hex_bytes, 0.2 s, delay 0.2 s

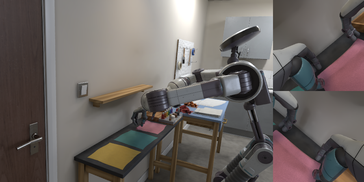R 149 587 1791, 1 100 -1, -95 1 30, 30, tips 22 33 153, 30 83 155, 6 83 155. L 57 588 1620, 1 100 0, 79 -1 -61, 31, tips 22 -32 153, 30 -84 154, 6 -83 154. Base. Camera 1437, 1 19 98, 100 -6 0

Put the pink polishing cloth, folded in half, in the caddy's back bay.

7FC7E9780800800800BE580080080080080080080080080080F817773800800800BDA800800800800800800800800800800800800
